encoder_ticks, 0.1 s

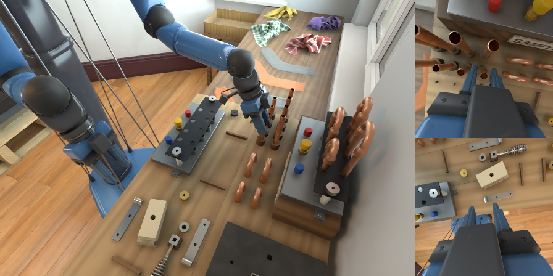R joints 16 -17 131 6 -93 -15, 388 -281 148, 38 0 -93, 0 -100 0, 40. L joints -17 27 66 -8 -69 18, 665 66 83, 42 0 -91, 0 -100 0, 32. Torso joints 793. Base. Camera 736 -473 628, -30 59 -75, 91 42 -3
2234,1851,3542,2118,994,1877,40,1855,2350,2797,1961,1265,2258,32,793,0,0,2048

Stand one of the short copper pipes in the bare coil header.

2234,1851,3542,2118,994,1877,40,1855,2352,2795,1961,1266,2258,0,793,0,0,2048
